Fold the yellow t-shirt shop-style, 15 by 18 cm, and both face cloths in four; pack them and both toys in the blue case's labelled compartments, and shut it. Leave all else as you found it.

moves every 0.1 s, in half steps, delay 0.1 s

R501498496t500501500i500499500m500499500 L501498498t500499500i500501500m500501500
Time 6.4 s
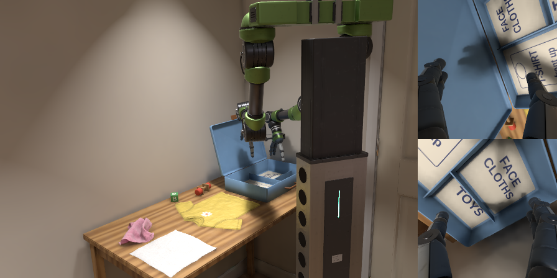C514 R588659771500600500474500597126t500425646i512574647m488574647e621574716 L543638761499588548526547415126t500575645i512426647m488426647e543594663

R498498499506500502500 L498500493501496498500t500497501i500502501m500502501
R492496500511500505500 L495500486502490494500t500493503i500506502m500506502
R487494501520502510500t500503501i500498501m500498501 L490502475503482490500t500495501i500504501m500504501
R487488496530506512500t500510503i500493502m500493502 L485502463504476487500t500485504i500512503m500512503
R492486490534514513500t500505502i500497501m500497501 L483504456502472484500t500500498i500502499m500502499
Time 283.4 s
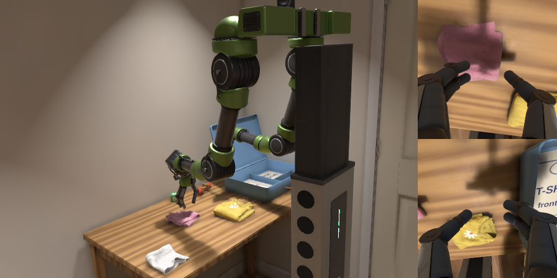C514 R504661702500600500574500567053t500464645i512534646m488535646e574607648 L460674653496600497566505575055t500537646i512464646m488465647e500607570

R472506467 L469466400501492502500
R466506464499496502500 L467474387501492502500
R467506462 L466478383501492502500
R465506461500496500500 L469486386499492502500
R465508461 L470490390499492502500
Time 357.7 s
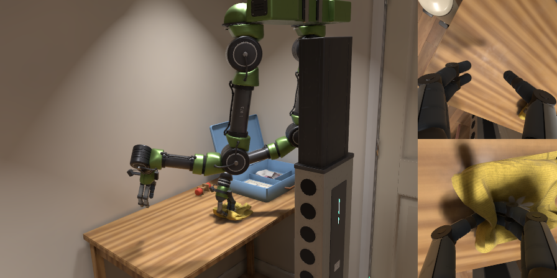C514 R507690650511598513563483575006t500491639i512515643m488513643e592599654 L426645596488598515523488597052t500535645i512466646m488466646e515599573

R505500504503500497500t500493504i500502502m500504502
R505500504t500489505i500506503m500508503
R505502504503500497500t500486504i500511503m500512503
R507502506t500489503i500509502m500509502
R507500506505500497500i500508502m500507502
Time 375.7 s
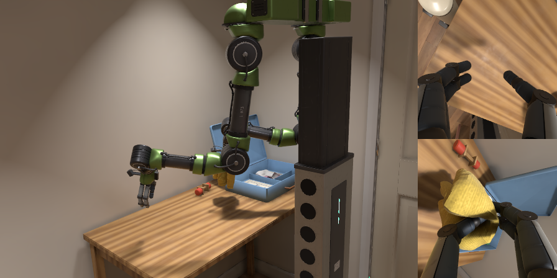C514 R511633692488560579492420559000t500495641i512509645m488507644e603599653 L426645596488598515523488597052t500535645i512466646m488466646e515599573

R537492560504460499500
R543496562502464501500
R547498563502468501500
R551498564502470501500
R555498565502472501500
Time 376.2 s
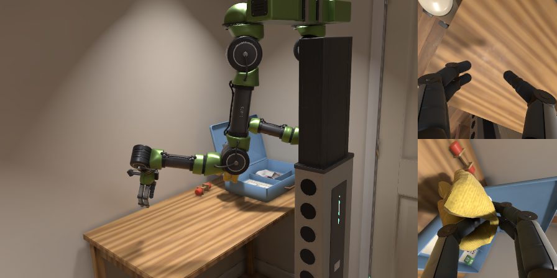C514 R519632706467559574476419554000t500495641i512509645m488507644e616598648 L426645597488598515523488597052t500535645i512466646m488466646e515599573

R558498568502472501500
R558498568502472501500
R558500568502472501500
R558500568504472501500
R556502569504474501500
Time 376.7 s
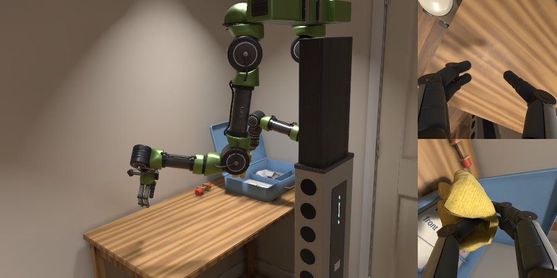C514 R531632720451558565466419547000t500495641i512509645m488507644e619596638 L426645597488598515523488597052t500535645i512466646m488466646e515599573

R554504567502476501500
R554514569502482501500
R554526569502486501500
R543538562504490501500
R527546551504492501500
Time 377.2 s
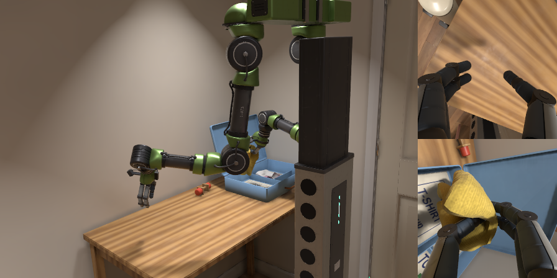C514 R542635735441557558460418540000t500495641i512509645m488507644e611597637 L426645597488598515523488597052t500535645i512466646m488466646e515599573

R506552537503494503500
R490556530503498503500
R476562529503500503500
R471566531
R471558529501500502500
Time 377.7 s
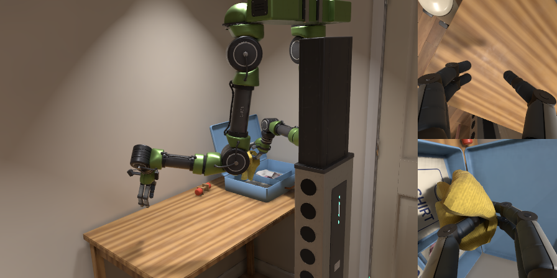C514 R541647744438554557461416537000t500495641i512509645m488507644e607598642 L426645597488598515523488597052t500535645i512466646m488466646e515599573

R477546523501500502500
R486528513
hold
hold
hold
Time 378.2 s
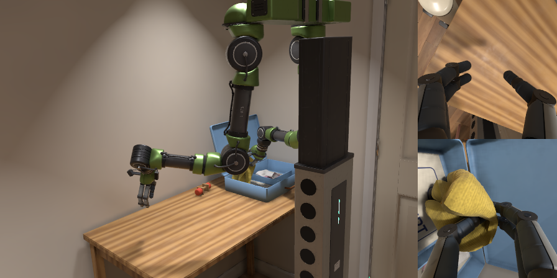C514 R537655748438553558462415536000t500495641i512509645m488507644e605599646 L426645597488598515523488597052t500535645i512466646m488466646e515599573

hold
R502498499
hold
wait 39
R508496500499500498500t500522487i500478489m500480490
R514494502495500495500t500517491i500482492m500485493
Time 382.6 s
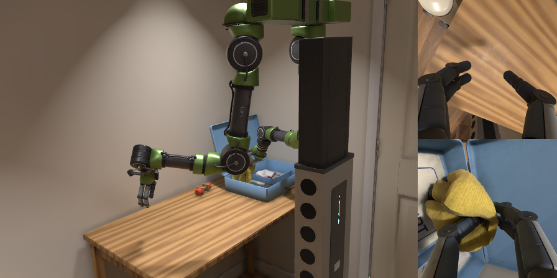C514 R537655747438553558461415536000t500495641i512509645m488507644e605599646 L426645597488598515523488597052t500535645i512466646m488466646e515599573

R524492504492500492500t500512494i500487494m500489495
R529490506491500489500t500508497i500490496m500492497
R533488507489500489500t500506498i500492497m500494498
R533486507489500487500t500504499i500493497m500495498
R533486507489500487500t500503499i500493497m500496498
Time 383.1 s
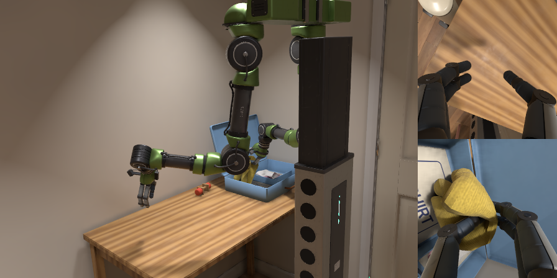C514 R542654748442561554456421542000t500494642i512510646m488508645e604599648 L426645597488598515523488597052t500535645i512466646m488466646e515599573

R531488507489500487500i500494498m500497499
R528490505490500491500t500503500
R522492504491500493500t500502500i500495498
R514494502m500497499
R506496500499500498500t500503499
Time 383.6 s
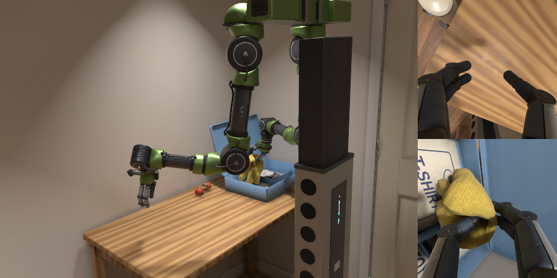C514 R548652750447569549450427547000t500493644i512510646m488508646e602599651 L426645597488598515523488597052t500535645i512466646m488466646e515599573

hold
hold
Ri500495498
R502500501
hold
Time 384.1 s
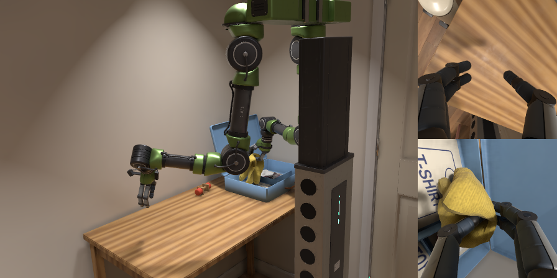C514 R548651750447569549449428547000t500493644i512510646m488508646e602599651 L426645597488598515523488597052t500535645i512466646m488466646e515599573

hold
hold
hold
hold
hold
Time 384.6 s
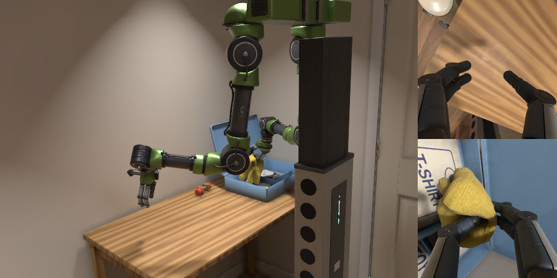C514 R548652750447569549449428547000t500493644i512510646m488508646e602599651 L426645597488598515523488597052t500535645i512466646m488466646e515599573

hold
hold
hold
hold
hold
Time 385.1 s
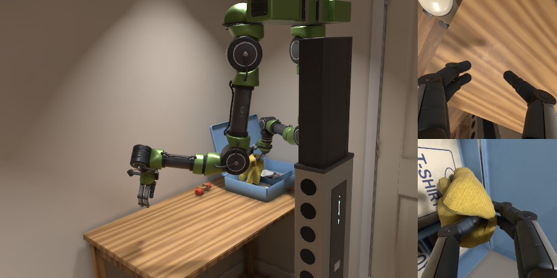C514 R548652750447569549449428547000t500493644i512510646m488508646e602599651 L426645597488598515523488597052t500535645i512466646m488466646e515599573

hold
hold
hold
R505502505496500507500
R506504514490500514500t500505498i500493497m500495498
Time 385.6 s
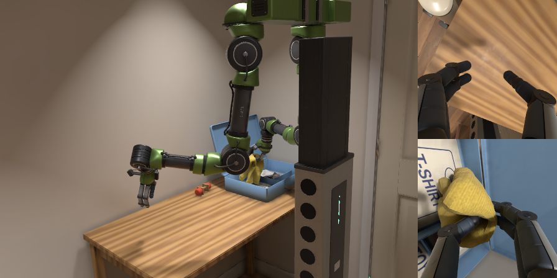C514 R548652750447569549449428547000t500493644i512510646m488508646e602599651 L426645597488598515523488597052t500535645i512466646m488466646e515599573

R510508524485502523500t500506498i500492497m500494498
R513512528482502528500
R512516524481502530500
R512520518482500528500t500507497i500491497m500494497
R508526508486500521500
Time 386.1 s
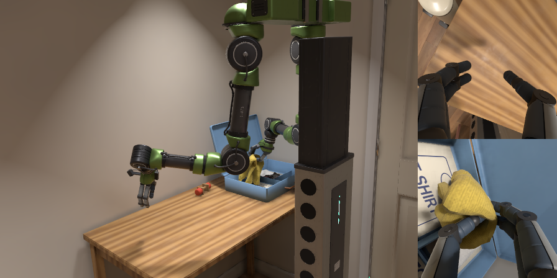C514 R550654755436564542463426556000t500493644i512510647m488508646e600599658 L426645597488598515523488597052t500535645i512466646m488466646e515599573

R506532502490500514500
R504530495494500507500
R505526491
R500516484498500501500
R496512476
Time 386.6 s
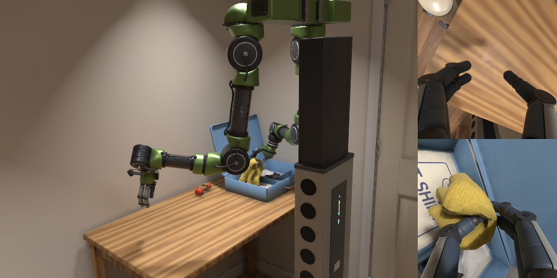C514 R551660755431561538469427561000t500493644i512510647m488508646e600599660 L426645597488598515523488597052t500535645i512466646m488466646e515599573

R490506468
R485506463
R485504463502500499500
R485504463
R487504465505500497500
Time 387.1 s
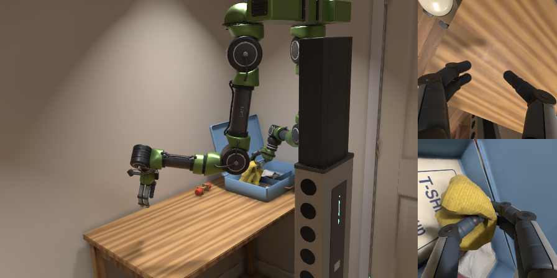C514 R548662748431561538469427561000t500493644i512510647m488508646e601599654 L426645597488598515523488597052t500535645i512466646m488466646e515599573

R488504468505500497500
R488506468505500495500
R488504468505500495500
R491504473
R493502479503500497500
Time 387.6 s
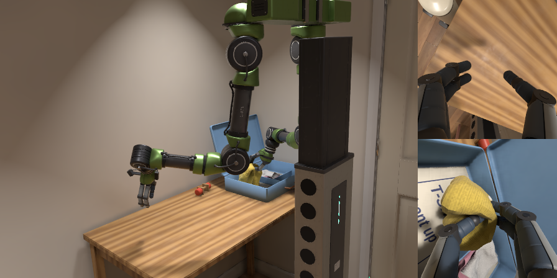C514 R545663741433562540466426558000t500493644i512510647m488508646e603599648 L426645597488598515523488597052t500535645i512466646m488466646e515599573

hold
hold
hold
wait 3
R505500495502500499500t500509496i500490496m500492497
R511504491505500497500t500511495i500488495m500490496
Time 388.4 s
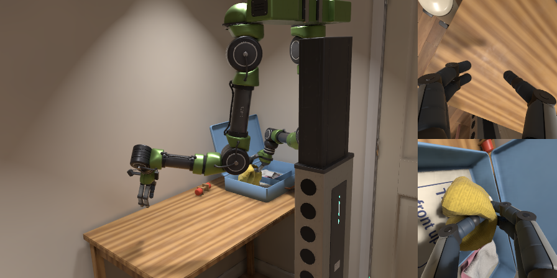C514 R544664739434563541466426558000t500493644i512510647m488508646e604599647 L426645597488598515523488597052t500535645i512466646m488466646e515599573

R519508484508500494500t500512494i500487494
R522510481508500492500
R524512480511500491500m500490495
R526514480511500491500
R526516480511500491500
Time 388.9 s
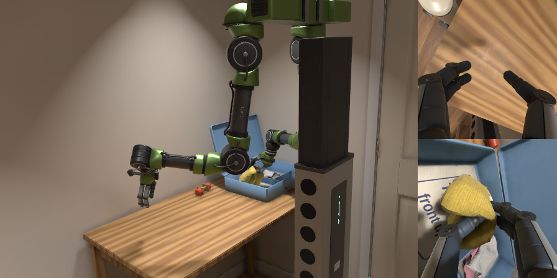C514 R548666736437563545462424553000t500493643i512509647m488507646e606598641 L426645597488598515523488597052t500535645i512466646m488466646e515599573

R526516482509500490500
R526518482507500489500
R524518482505500489500
R524518482505500491500
R524518482503500490500
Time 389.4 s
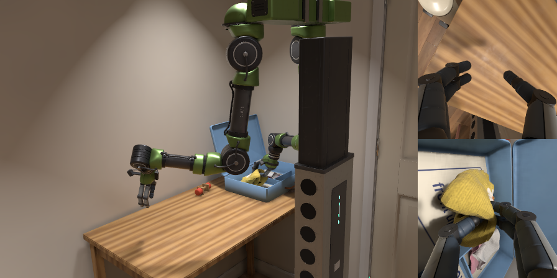C514 R553670732442565548456425549000t500493643i512509647m488507646e608597636 L426645597488598515523488597052t500535645i512466646m488466646e515599573

R523520484503500490500
R523520484503500488500
R521522483501500490500
R522520481497500489500
R519522482492500490500
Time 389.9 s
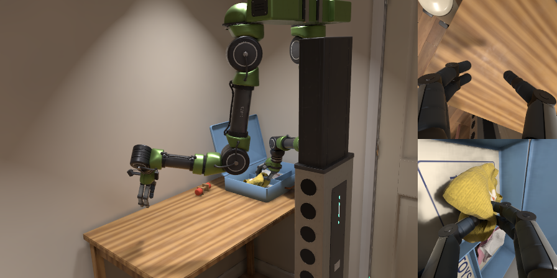C514 R558674729447569549450427547000t500493643i512509647m488507646e609597633 L426645597488598515523488597052t500535645i512466646m488466646e515599573

R519522482491500489500
R516524486491500489500
R516524486489500489500
R516526488486500484500
R513524489482500481500
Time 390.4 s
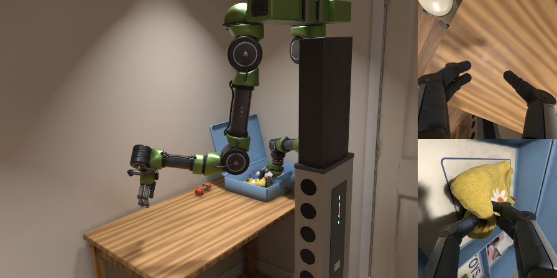C514 R561680726453576544444435552000t500493643i512509647m488507646e609597635 L426645597488598515523488597052t500535645i512466646m488466646e515599573

R510522492484500483500
R505516495487500486500
R505510495
hold
hold
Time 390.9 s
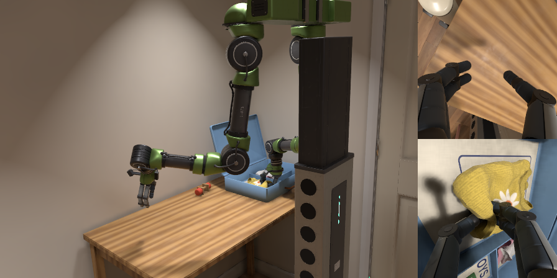C514 R563684724461585536438447558000t500493643i512509647m488507646e607598640 L426645597488598515523488597052t500535645i512466646m488466646e515599573

R502500499
hold
hold
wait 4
R500502500498500499500t500515492i500485493m500487494
R499504502497500497500t500525485i500477488m500479489
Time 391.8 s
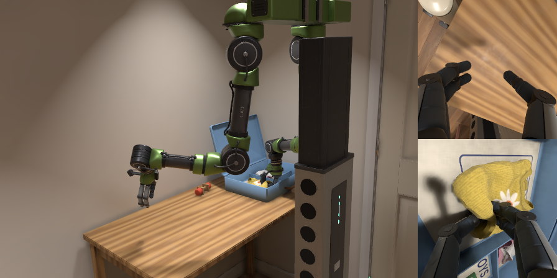C514 R563684724461585536438447558000t500493643i512509647m488507646e607598640 L426645597488598515523488597052t500535645i512466646m488466646e515599573

R497506503493500494500t500528481i500474485m500476486
R495508503492500492500
R495508505490500491500
R495508503491500489500
R497508503492500492500
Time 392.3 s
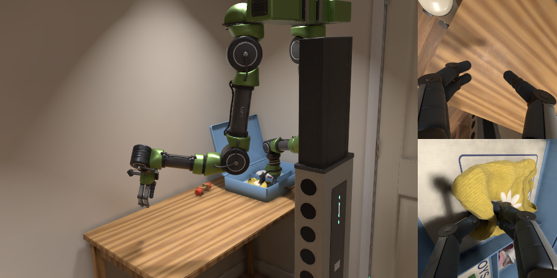C514 R562686725466588532436453560000t500494643i512509646m488507645e605599645 L426645597488598515523488597052t500535645i512466646m488466646e515599573

R498506501493500494500m500477487
R500504500495500495500t500519488i500481490m500484491
R502500501495500495500t500504498i500494497m500496498
R502498499493500494500t500488502i500508500m500510501
R502498499493500494500t500490503i500506501m500508502
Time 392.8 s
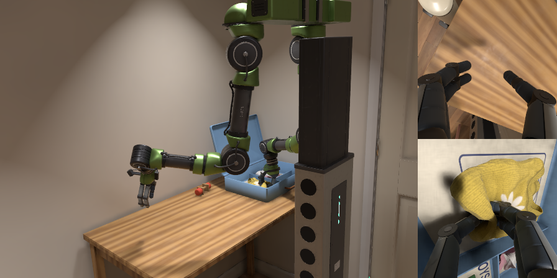C514 R562686725470591528433459562000t500493643i512509646m488507645e604599648 L426645596488598515523488597052t500535645i512466646m488466646e515599573

R502498499493500494500t500483502i500514500m500516501
R502496499494500492500t500492501i500507501m500510501
R502496499494500492500t500490500i500510500m500516500
R502496499493500494500t500497500i500504500m500511500
R502496499493500494500t500494500i500507500m500514499
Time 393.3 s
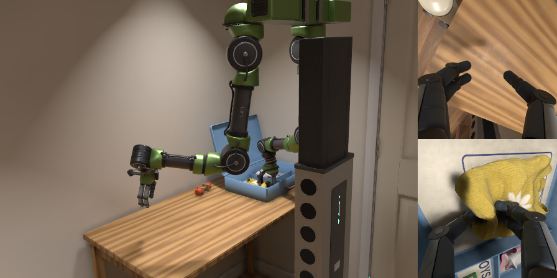C514 R562686724475594523431466564030t500476646i512522646m488525646e602599651 L426645597488598515523488597052t500535645i512466646m488466646e515599573

R502496499493500494500
R502496499493500494500t500493500i500507500m500508500
R502496499493500494500m500500501
R502496499493500494500t500493500i500507500m500500501
R502498499494500492500
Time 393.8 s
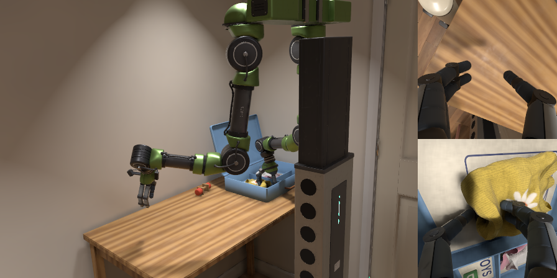C514 R563685724480596519430472566047t500468646i512530646m488535646e601599654 L426645597488598515523488597052t500535645i512466646m488466646e515599573

R502498499496500493500t500494500i500507500m500503500
R502496499495500495500i500505500m500502500
R502496499493500494500t500497500i500504500m500503500
R502496499493500494500t500498500
hold
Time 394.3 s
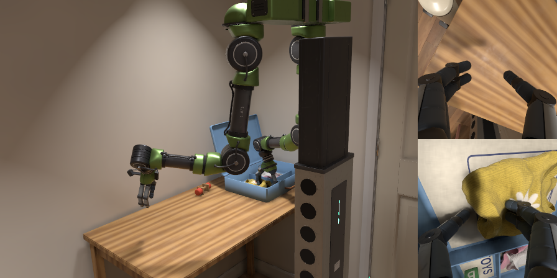C514 R563685724484598514429479567058t500462646i512537646m488537647e599599657 L426645597488598515523488597052t500535645i512466646m488466646e515599573

hold
hold
R502486501501500502500
R500472500505500505500
R498452499510502509500
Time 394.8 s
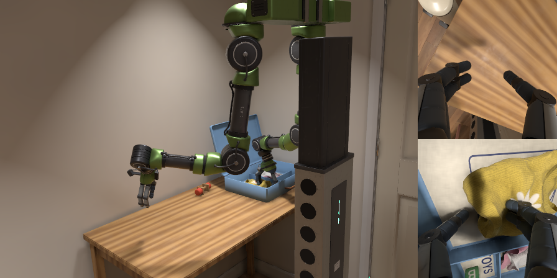C514 R563684724485598514429480567059t500461646i512537646m488538647e600599656 L426645597488598515523488597052t500535645i512466646m488466646e515599573

R497440497513504514500
R490432491518508517500
R484432483521512520500
R478438475519518522500
R474446472515522521500
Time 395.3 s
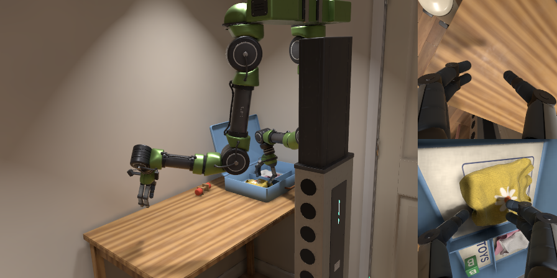C514 R560671723476593526435464567060t500461646i512538646m488538647e606599645 L426645597488598515523488597052t500535645i512466646m488466646e515599573

R471454469509526519500
R466460464505530518500
R461464460503532518500
R456468455503534518500
R454472450502534517500
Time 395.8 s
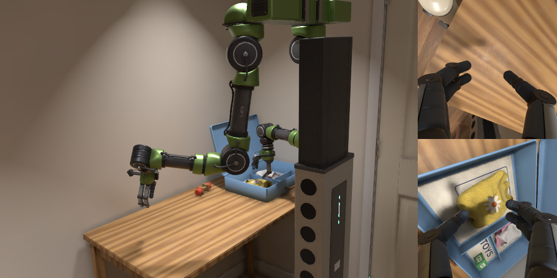C514 R553661716470588538456452576060t500461646i512538646m488538647e613597638 L426645597488598515523488597052t500535645i512466646m488466646e515599573

R450476447502532517500
R457484453500526515500
R467492462501520511500
R481496478
hold
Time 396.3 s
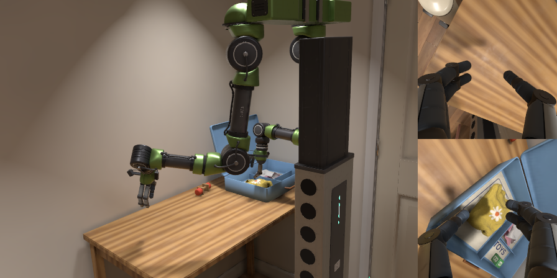C514 R543657706471584545478448582060t500461646i512538646m488538647e619596637 L426645596488598515523488597052t500535645i512466646m488466646e515599573

R499498498
R502500499499500502500
R502500499
hold
R498498499
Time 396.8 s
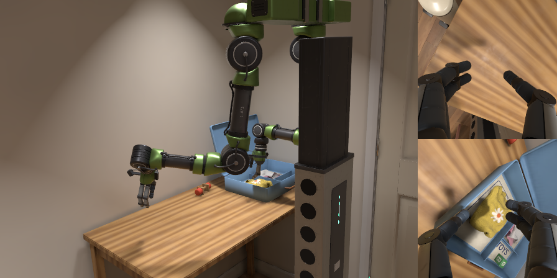C514 R543657705470584545479448583060t500461646i512538646m488538647e620596637 L426645597488598515523488597052t500535645i512466646m488466646e515599573

R481498493497506503500
R459498484492510508500t500501500i500499500m500499500
R432500477486518515500
R412500474480522519500
R401500475477526523500
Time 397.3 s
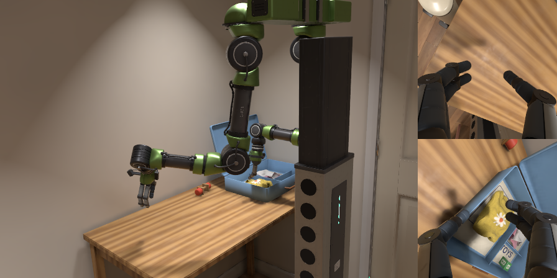C514 R535657703469585543488451587059t500462646i512537646m488537647e617597642 L426645597488598515523488597052t500535645i512466646m488466646e515599573

R398498478475526524500t500501500
R402498486475526524500m500499500
R406498495475526522500
R412498505477528523500i500499500
R413498514478528521500m500499500
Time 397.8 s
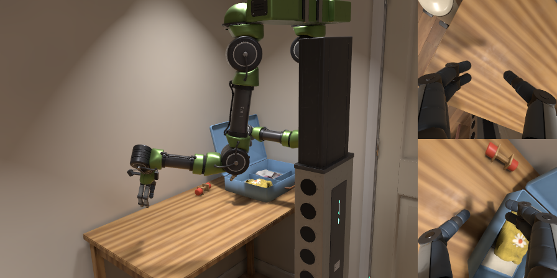C514 R513657699463586535513468594058t500462646i512537646m488537647e607599650 L426645597488598515523488597052t500535645i512466646m488466646e515599573

R415504522484528514500
R414508532486528506500
R412518540489528501500
R411526546490528499500
R414536549490528497500
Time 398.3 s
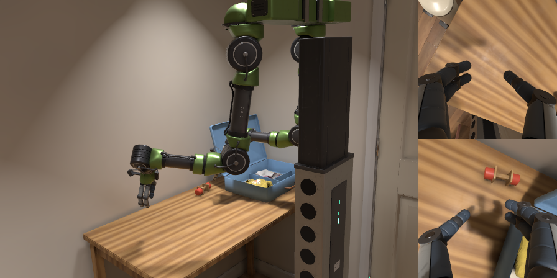C514 R493659705464587533535480591057t500462646i512536646m488536647e591598660 L426645597488598515523488597052t500535645i512466646m488466646e515599573

R420542549490528497500
R431550547492524498500
R444554545494520498500
R463552536
R479544525
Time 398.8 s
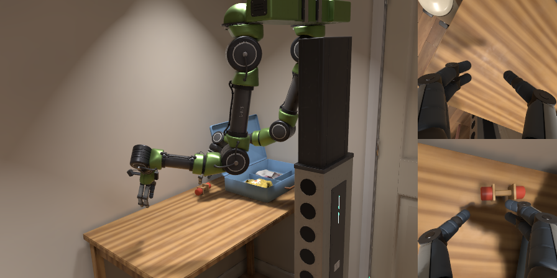C514 R477670716472590533551485585057t500462646i512536646m488536647e572593671 L426645597488598515523488597052t500535645i512466646m488466646e515599573

R492528512
hold
hold
hold
R501504502
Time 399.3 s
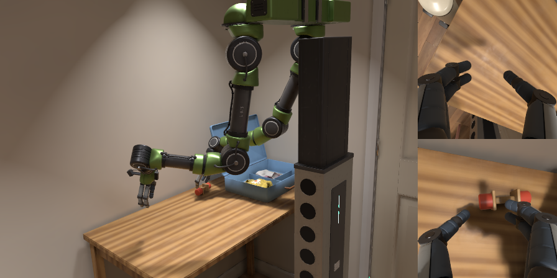C514 R475675718472590533552485584057t500462646i512536646m488536647e569592673 L426645596488598515523488597052t500535645i512466646m488466646e515599573

R499512504
R498520508
R496526507
R495530509
R495530511t500501500
